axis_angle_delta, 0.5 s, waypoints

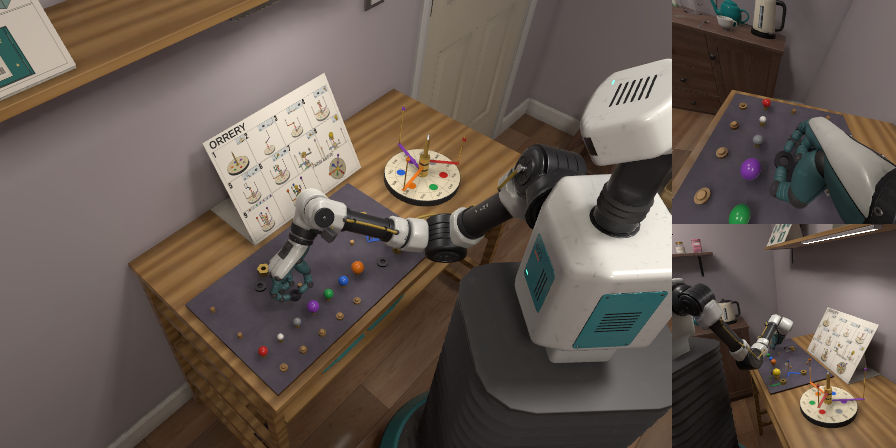R 496 -210 844, -18 33 -93, 87 49 0, 13, tips 17 27 107, 17 65 108, 6 44 64, -10 41 58, -21 41 52. Base. Camera 429 508 1902, -3 -67 -75, -100 4 0

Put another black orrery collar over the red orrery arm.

position: -1.0 -8.6 8.9; rotation: 0.11 0.11 0.99 0.5; gripper: 0.0; thumb: 0.0 0.3 -0.2; index: 0.1 -0.4 -0.1; middle: 0.0 0.0 0.1; ring: -0.1 0.2 0.0; little: 0.0 0.1 0.1
base: 0.0 0.0 0.0
